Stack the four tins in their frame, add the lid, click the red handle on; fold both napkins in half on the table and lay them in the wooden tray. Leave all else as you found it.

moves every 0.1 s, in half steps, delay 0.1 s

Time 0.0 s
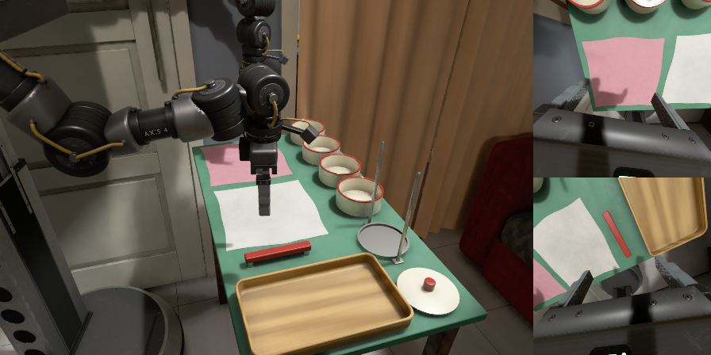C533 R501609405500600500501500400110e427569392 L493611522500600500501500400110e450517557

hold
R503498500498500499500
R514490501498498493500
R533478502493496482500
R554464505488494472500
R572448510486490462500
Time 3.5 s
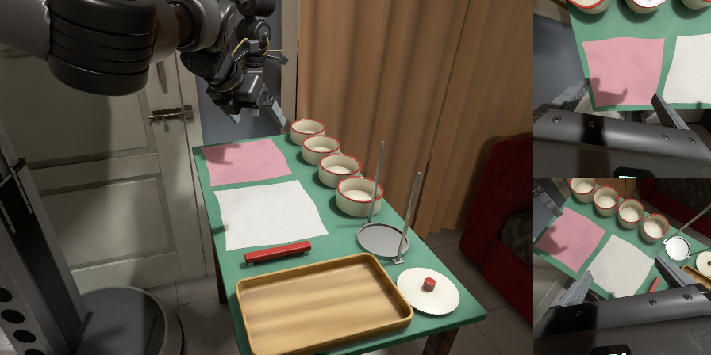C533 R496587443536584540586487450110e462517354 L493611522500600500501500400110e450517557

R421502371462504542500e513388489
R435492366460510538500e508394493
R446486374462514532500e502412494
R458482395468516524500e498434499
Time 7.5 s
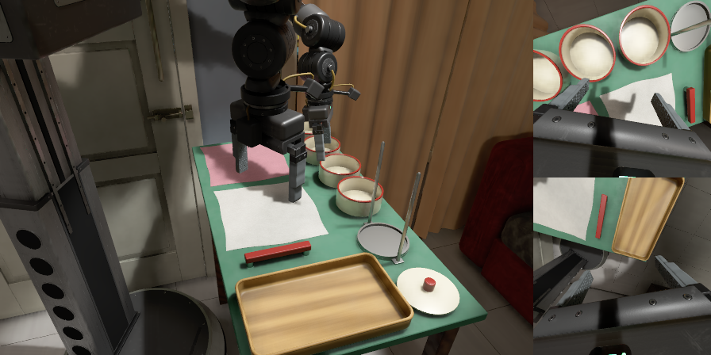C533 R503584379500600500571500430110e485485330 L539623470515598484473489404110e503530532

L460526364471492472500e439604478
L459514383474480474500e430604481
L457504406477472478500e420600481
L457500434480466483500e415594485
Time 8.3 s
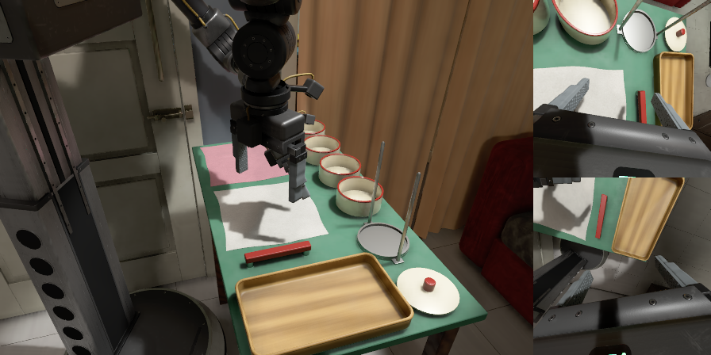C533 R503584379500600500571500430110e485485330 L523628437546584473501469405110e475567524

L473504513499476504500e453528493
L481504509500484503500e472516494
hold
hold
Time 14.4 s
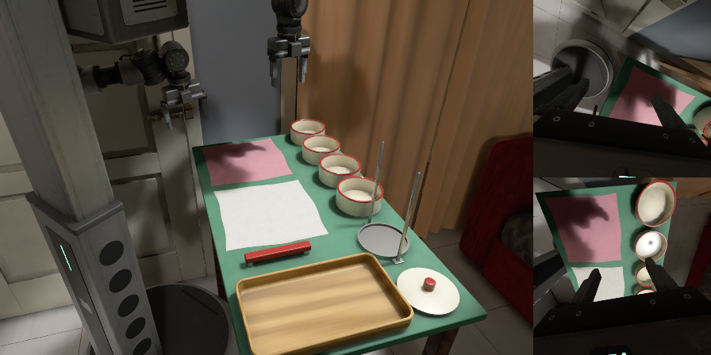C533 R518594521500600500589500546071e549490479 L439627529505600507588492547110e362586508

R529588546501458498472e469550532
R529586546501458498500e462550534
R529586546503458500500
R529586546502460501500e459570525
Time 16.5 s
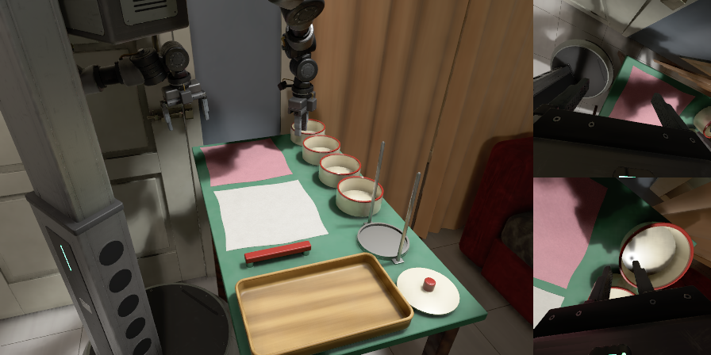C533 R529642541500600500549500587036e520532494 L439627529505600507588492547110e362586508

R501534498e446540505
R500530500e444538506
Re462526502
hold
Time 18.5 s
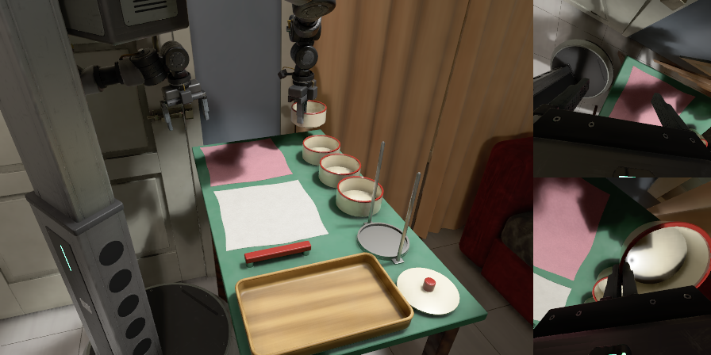C533 R529631541500600499550501587005e529526491 L439627529505600507588492547110e362586508

B500500495
B500500482
R501498498 B501500464
L502498497 B501500448
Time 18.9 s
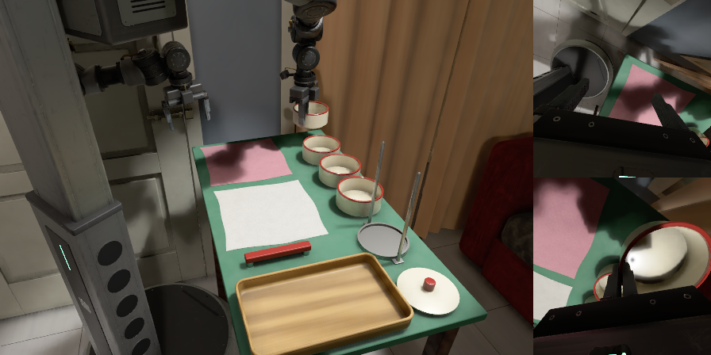C533 R532631537500600499552501585005e529527489 L441627529506600507589492545110e363586509

R505500496503500500500 B500500436
R504500495 L504498498 B500500433
B501500439
B501500451
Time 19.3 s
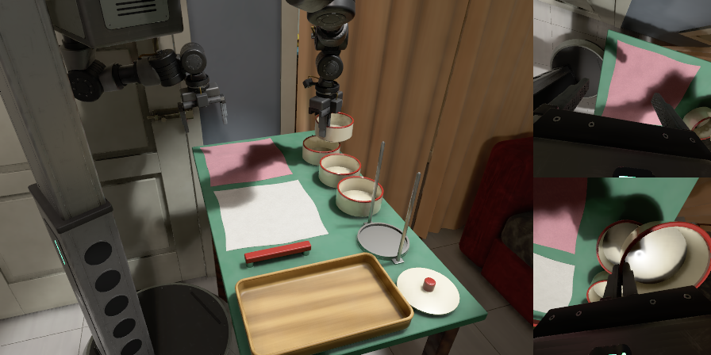C533 R547631513500600500567500575005e535526467 L456627521506600506596492528110e374586516

B501500465
R498500506 B501500485
R498500506 L496502502
hold
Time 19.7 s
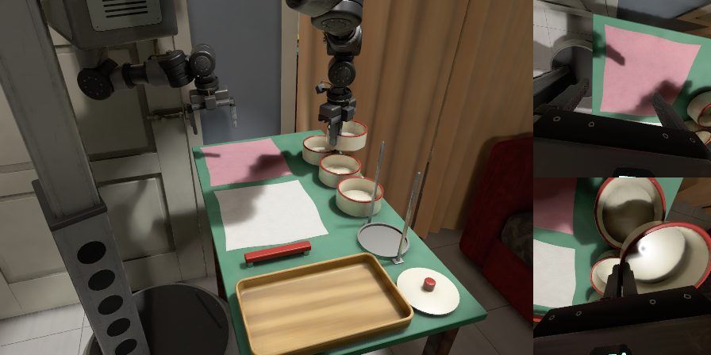C533 R551631502500600501573500569005e537526454 L461627517507600505598492520110e382586520

hold
hold
hold
R501482481500504500500
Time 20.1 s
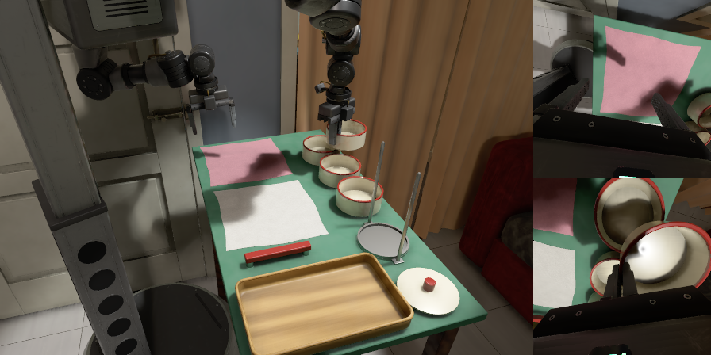C533 R551631503500600500572500569005e537526455 L461627518507600505598492520110e381586520

R502464460500508500500
R506442435500512500500
R505434422502514501500
R507426416500514500500
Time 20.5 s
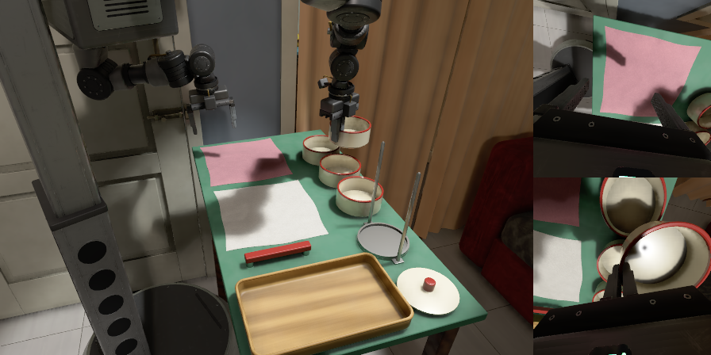C533 R552623494501600500576499565005e544522445 L461627518507600505598492520110e381586520

R505424415500514500500
R505424415499514502500
R505426415499516502500e531450411
R507426416499516502500e524450413
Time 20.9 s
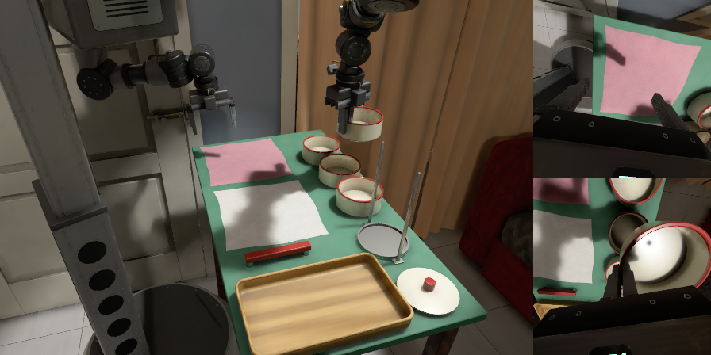C533 R553609477501600501582499557005e554513425 L461627518507600505598492520110e381586520

R505428415500516500500e518450411
R505430412500516500500e512446412
R506432410500516500500e507436413
R506442403499516502500
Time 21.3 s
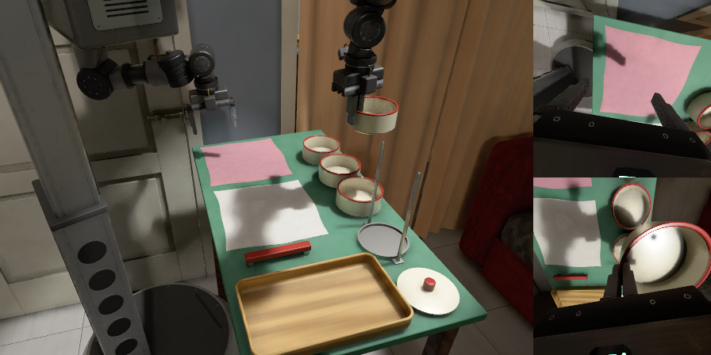C533 R554594460501600501588499547005e558503407 L461627518507600505598492520110e381586520

R507456399499516502500e494456404
R506472393499516502500e487464399
R508484392500516500500e478476395
R507492389500516500500e472490390
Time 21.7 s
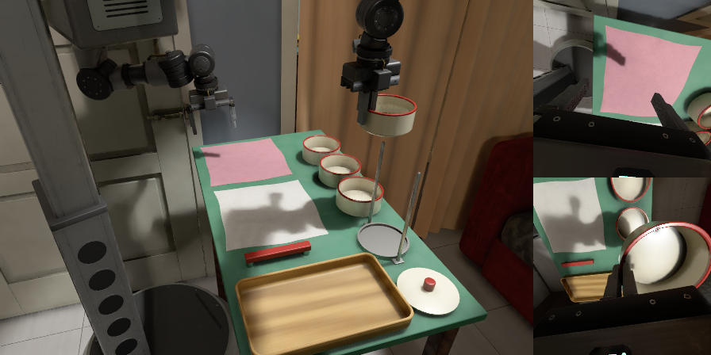C533 R556586440500600500593500537005e557493387 L461627518507600505598492520110e381586520

R506496393500514500500e467500396
R506496410500512500500e467498414
R504496434500508500500
R502498467
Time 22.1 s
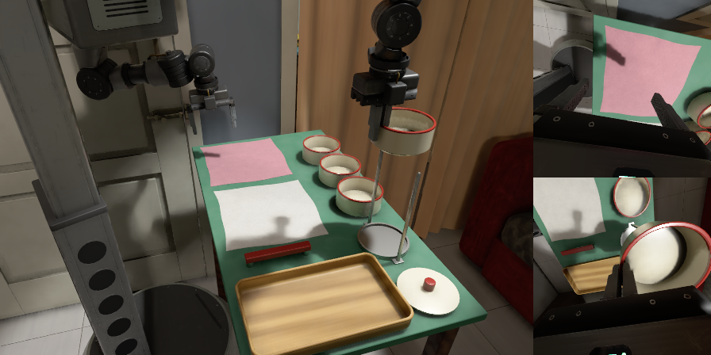C533 R557585420500600501596500528005e550492366 L461627518507600505598492520110e381586520

hold
hold
hold
hold
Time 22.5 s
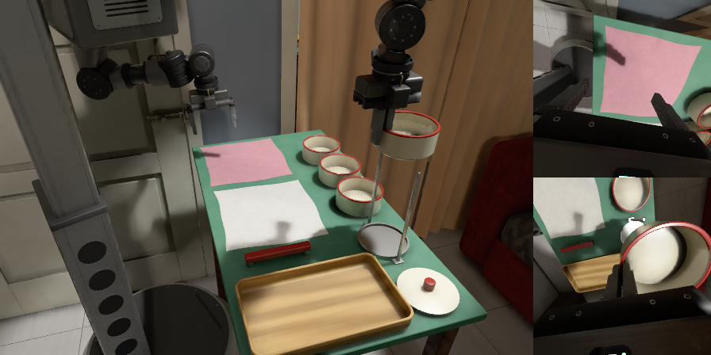C533 R557585417500600500596500527005e548492362 L461627518507600505598492520110e381586520

hold
R498518496498502499500
R496538495
R497554498500502500500
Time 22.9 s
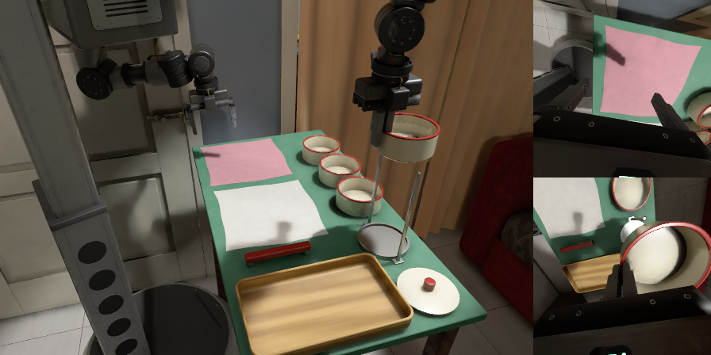C533 R557588417500600500596500527005e548492363 L461627518507600505598492520110e381586520

R500562500
R500580500
R498598499
R500608500e508554533
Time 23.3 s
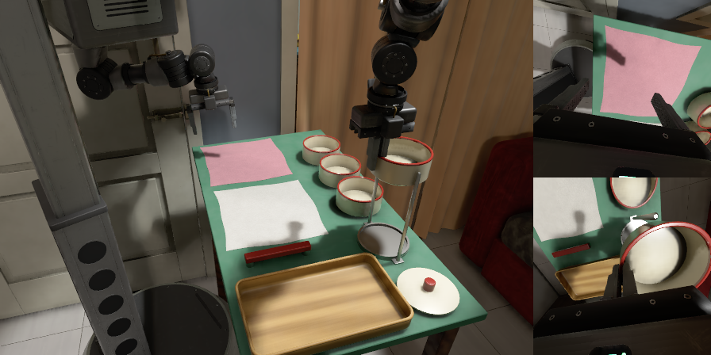C533 R557602416499600500597501526005e549498365 L461627518507600505598492520110e381586520

R500612500e507556538
R500614500e505560541
R500612500e500564540
R500608500e496570539
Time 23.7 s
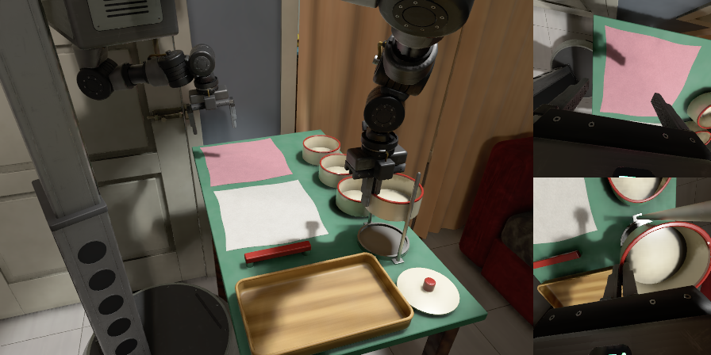C533 R557625416499600500597501526005e551510373 L461627518507600505598492520110e381586520

R500600500e494564538
R499574502
R499548502
R499530502
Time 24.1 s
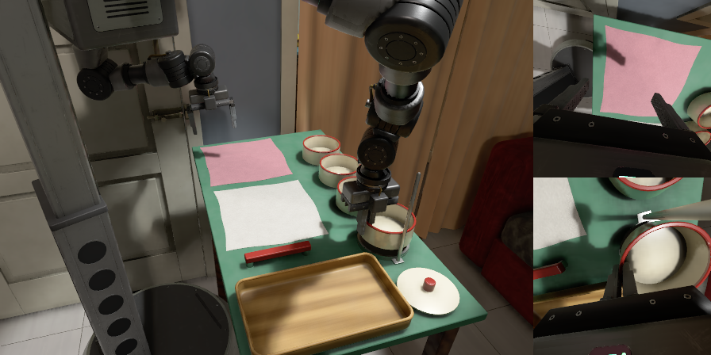C533 R557643416499600500597500526005e550522381 L461627518507600505598492520110e381586520

R500524500500500500515
R500516500
hold
hold
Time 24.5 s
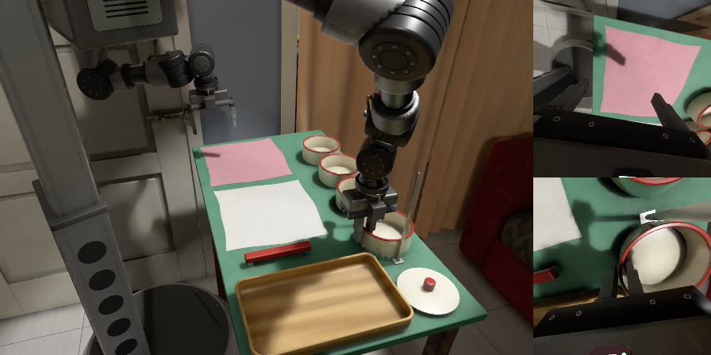C533 R557648416499600500596501526020e549526383 L461627518507600505598492520110e381586520

hold
hold
R500472500
R499442502500500500516
R495414504501498498500
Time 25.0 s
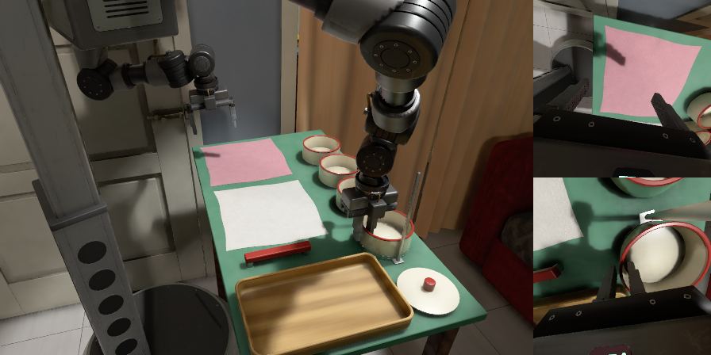C533 R557645416500600500597500526020e549525382 L461627518507600505598492520110e381586520

R481406509500496500500
R458432531500494500500e510462497
R438468561500492500500
R441494591499490502500
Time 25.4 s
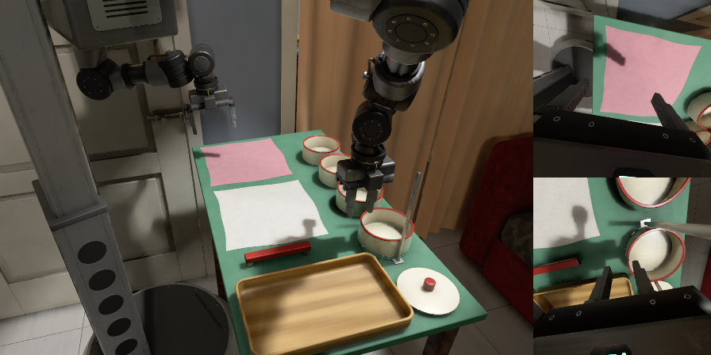C533 R551630420500600501596500529036e551515376 L461627518507600505598492520110e381586520

R461500608499490502500
R475500618500492500500
R478500618500492500500e509516613
R481500615500492500500
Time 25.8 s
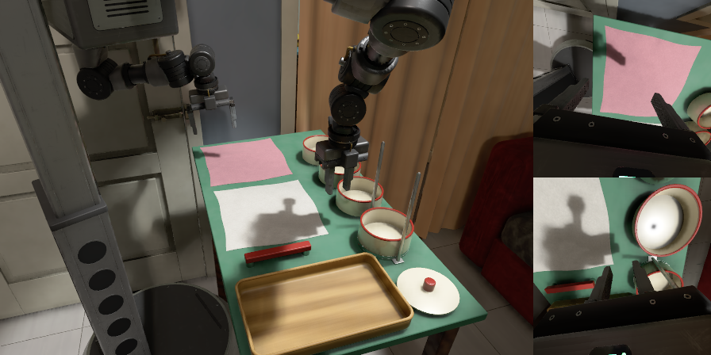C533 R544629442500600500594500535036e554519393 L461627518507600505598492520110e381586520

R481500615500492500500
R482500616500492500500
R482500616500492500500
R482500616500492500500e477508612
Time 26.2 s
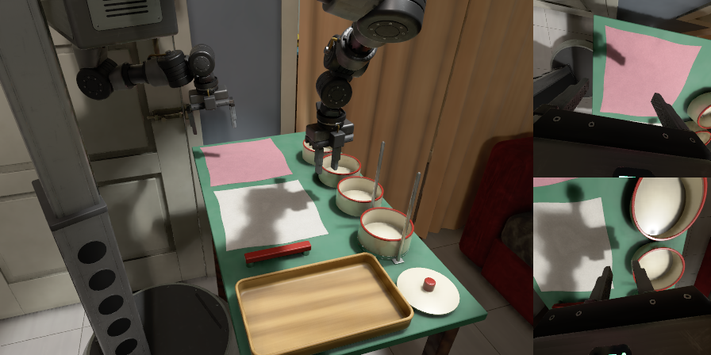C533 R540629465500600500591500540036e553522415 L461627518507600505598492520110e381586520

R481500615500492500500e471504610
R482498613500492500500
R481498617501492498500
R482500613501494498500
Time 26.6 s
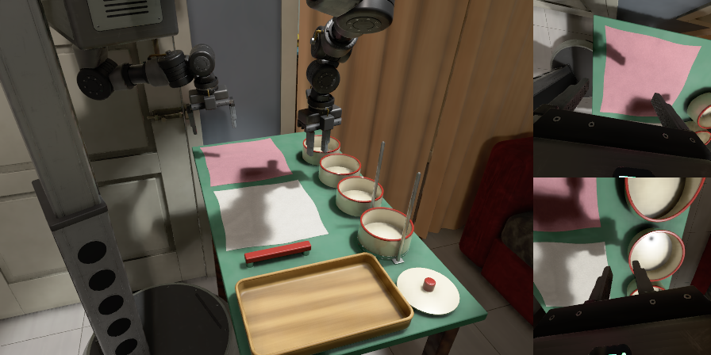C533 R536629488499600500589501545036e547523437 L461627518507600505598492520110e381586520

R482500609500494500500
R487502589500494500500
R489506566
R493516540501496498500
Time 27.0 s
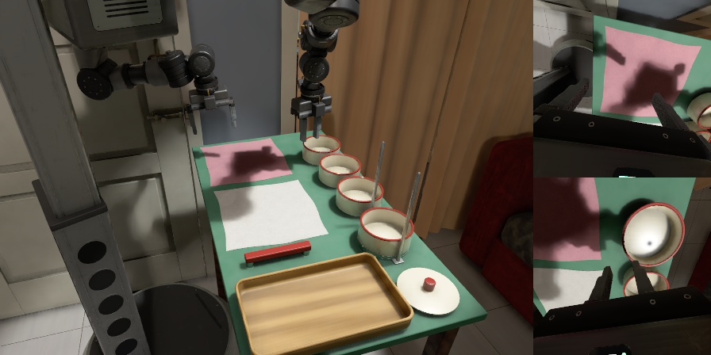C533 R533630508500600500587501549036e536525457 L461627518507600505598492520110e381586520

R497522525
R500518510
hold
hold
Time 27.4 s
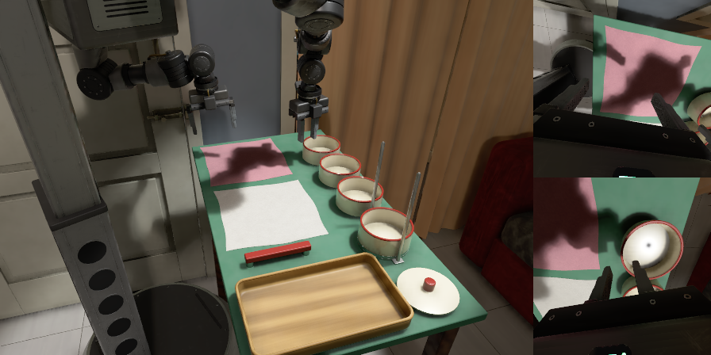C533 R532633513500600500586500550036e530528463 L461627518507600505598492520110e381586520

hold
R500522503
R502544504
R499554504
R500544503
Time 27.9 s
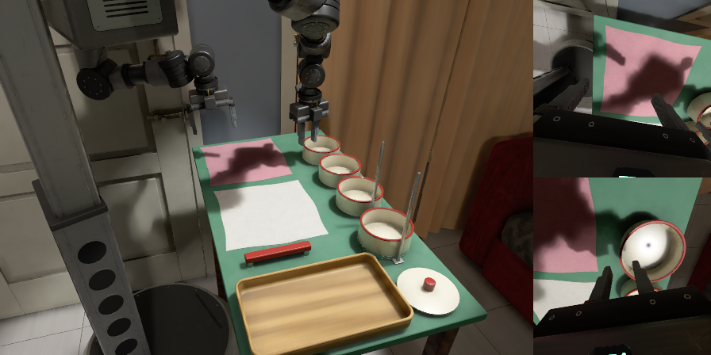C533 R532637513500600500586500550036e527531464 L461627518507600505598492520110e381586520

R499538502
R500534500500500500464
R500532500
R500530500
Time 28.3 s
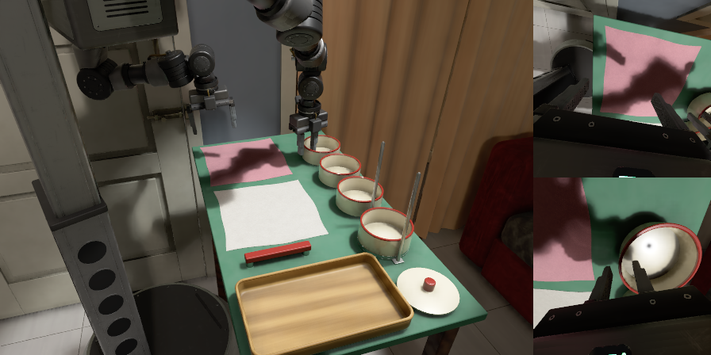C533 R533646514500600500586500550036e519537468 L461627518507600505598492520110e381586520

R500518500
hold
hold
hold
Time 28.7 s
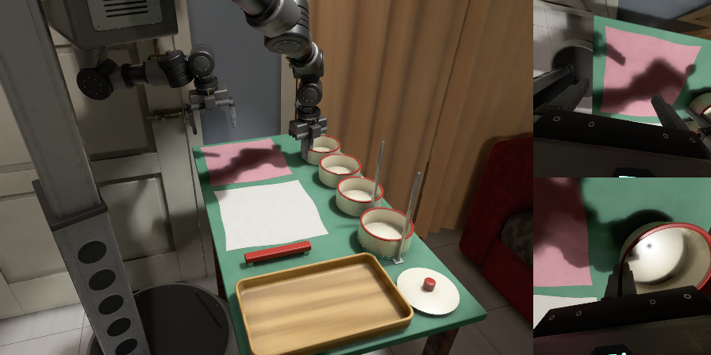C533 R532650514500600500586500550003e513541469 L461627518507600505598492520110e381586520

hold
hold
R500474500
R500446500500502500500
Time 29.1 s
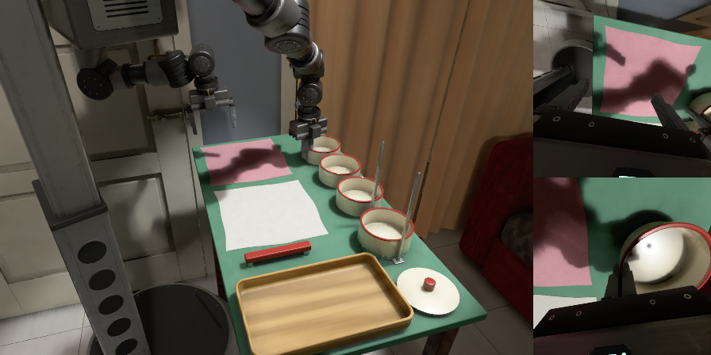C533 R533650513500600500586500550003e513541469 L461627518507600505598492520110e381586520

R504412501500504500500e584430470
R502396497500506500500e580422472
R503388485500506500500e579420463
R506392472500506500500
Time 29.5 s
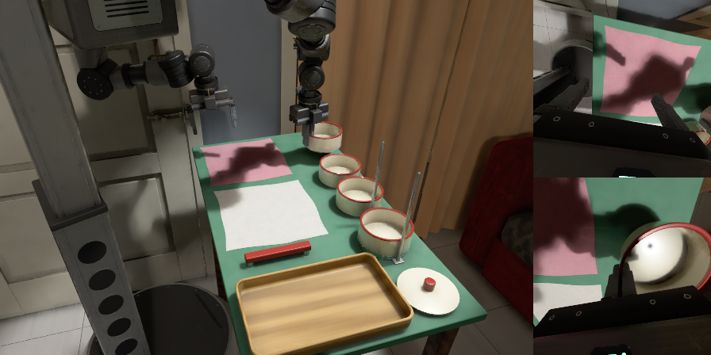C533 R533635514500600500588500548003e528529464 L461627518507600505598492520110e381586520

R511400451500506500500
R518412431499508502500
R523426415499508502500
R524434406499506502500
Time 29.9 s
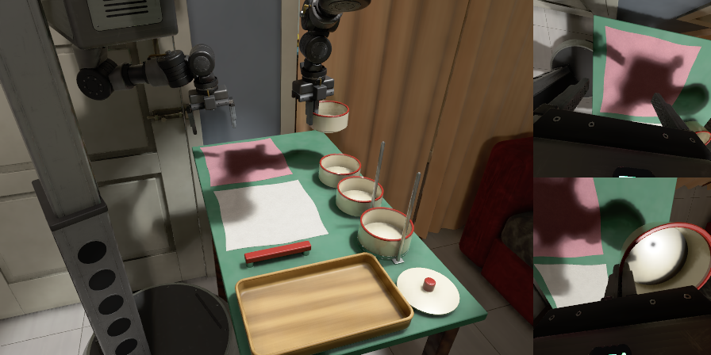C533 R535615505501600500590499544003e542517452 L461627518507600505598492520110e381586520

R522438405500506500500
R522440405499506502500e544454403
R522440405499506502500e536446410
R524438406497506500500e531432411
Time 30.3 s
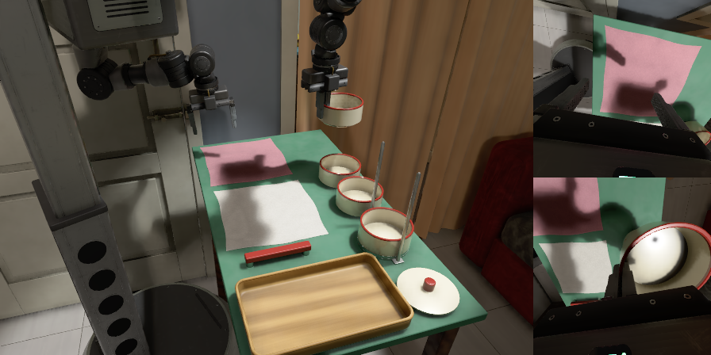C533 R539602487500600501592500540003e553508433 L461627518507600505598492520110e381586520

R524438403498506499500e523438411
R522440405500508500500e517446406
R523448401500508500500e511454397
R526456397499506502500e503450398
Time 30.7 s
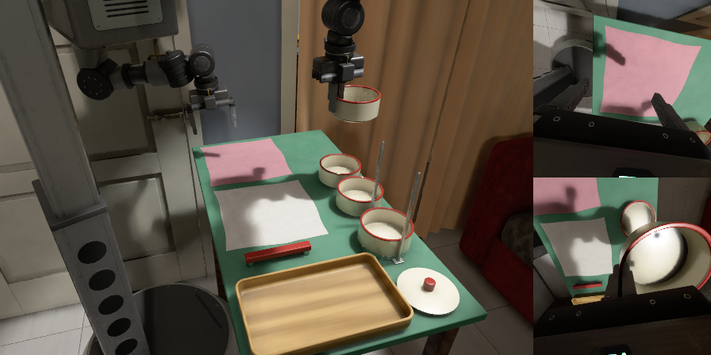C533 R544590468500600500593499536003e558496414 L461627518507600505598492520110e381586520

R528470394499506502500e496458398
R528482394500506500500
R525498392500506500500
R526506390498506499500
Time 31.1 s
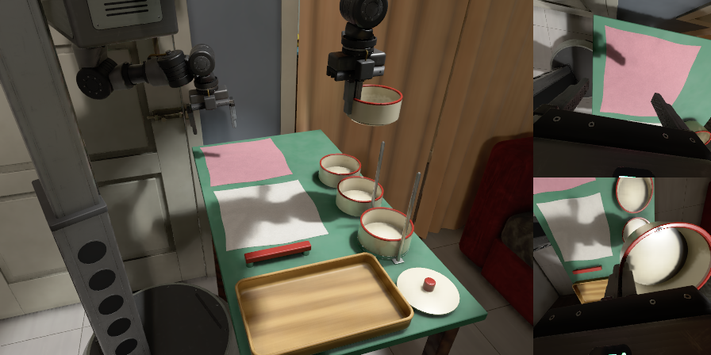C533 R550584447500600500595500532003e558488393 L461627518507600505598492520110e381585520

R528510391498506499500
R527510396500506500500
R522508412500506500500
R514504436
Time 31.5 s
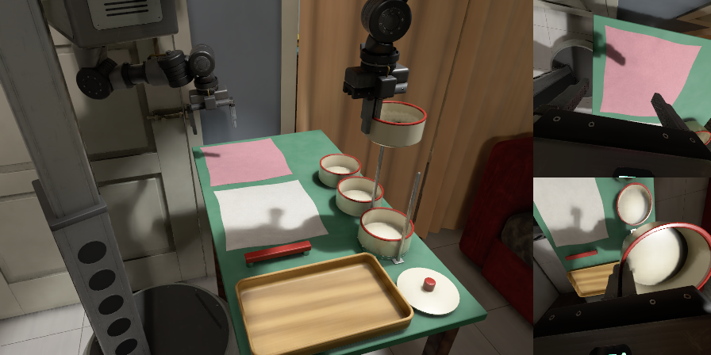C533 R555585425500600500596500528003e552490371 L461627518507600505598492520110e381585520

R509502467
hold
hold
hold
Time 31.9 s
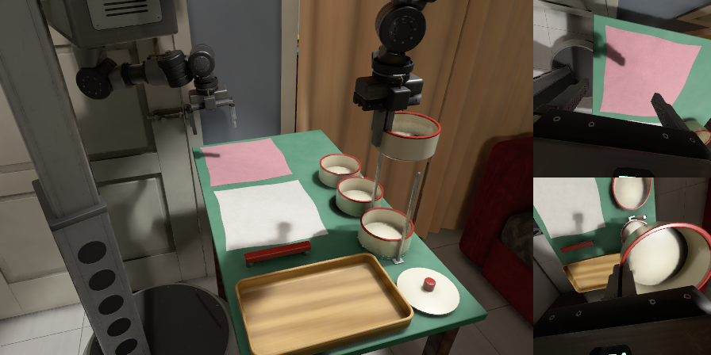C533 R557586416500600500596500527003e548491363 L461627518507600505598492520110e381585520

hold
R498498499
hold
hold
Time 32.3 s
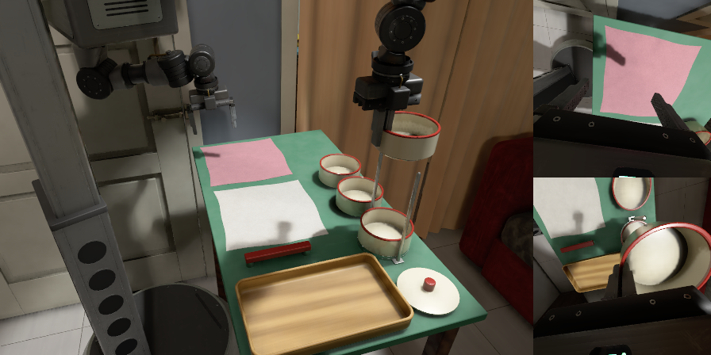C533 R557586417500600500596500527003e549491363 L461627518507600505598492520110e381585520

R498518499
R497538498
R495556496e507520515
R498562499501502498500
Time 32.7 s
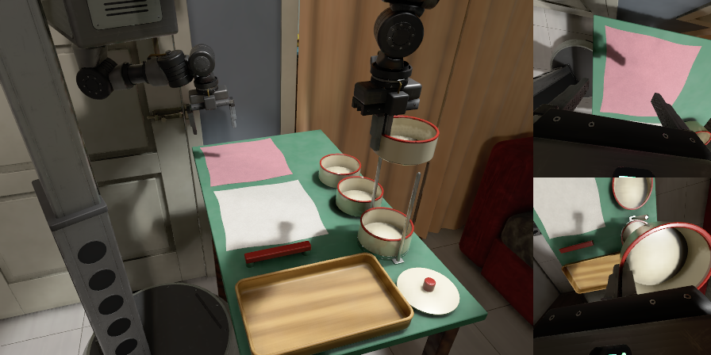C533 R557590416499600500596501527003e549493363 L461627518507600505598492520110e381585520

R500580500
R500596500
R500610500
R500612500e507558538
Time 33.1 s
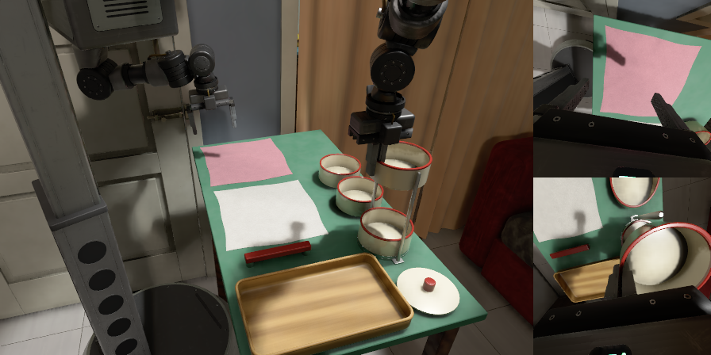C533 R557606416499600500597501526003e550500368 L461627518507600505598492520110e381586520

R500606500e506554539
R500598500
R500574500
R500548500
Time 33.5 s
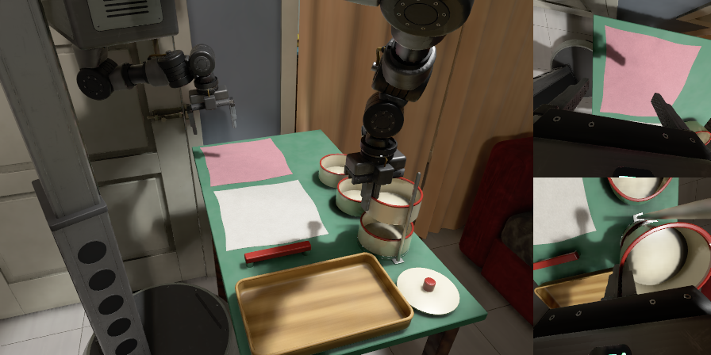C533 R557628416499600500597501526003e552511376 L461627518507600505598492520110e381586520

R500530500
R497524500500500500517
R497514500
R499506502
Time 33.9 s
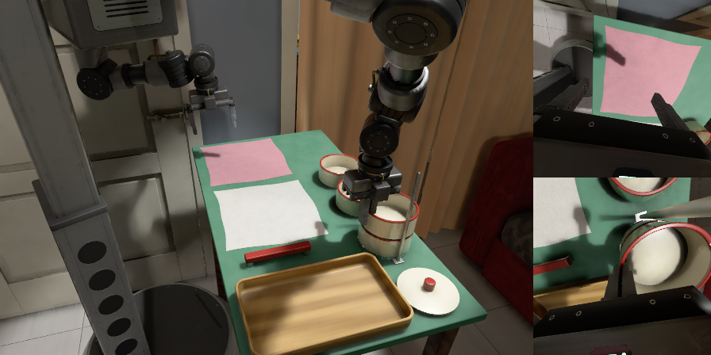C533 R557636416500600500597500526003e551517379 L461627518507600505598492520110e381586520

hold
hold
hold
R500474500
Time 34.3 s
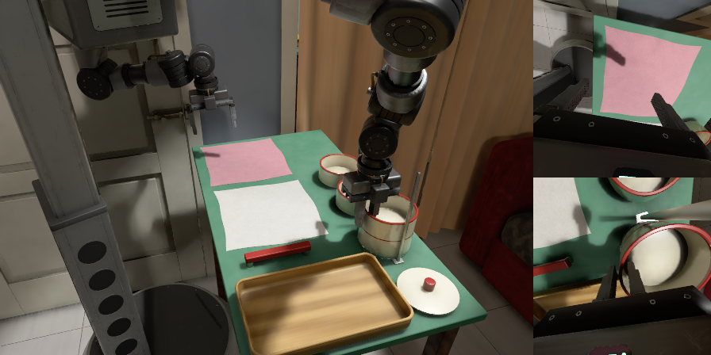C533 R557637416500600500597500526020e551517379 L461627518507600505598492520110e381586520

R500446500500500500516
R496416502
R486408505
R463434527e505468496
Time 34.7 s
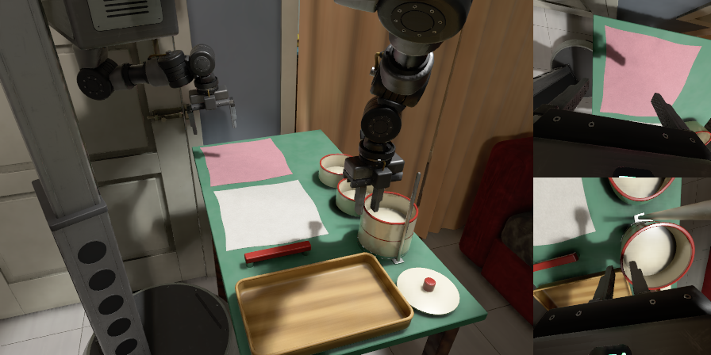C533 R556625417500600500597500526034e551512375 L461627518507600505598492520110e381586520

R440474555e514494538
R446506584e522514578
R466516604
R483518611
